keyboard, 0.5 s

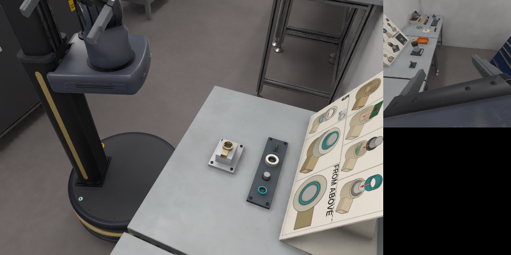R -232 245 496, -34 40 -85, -92 -32 22, 110. Camera 633, 0 72 69, 100 1 0

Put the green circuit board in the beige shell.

> d20 f15 s11 i2 q5 j1
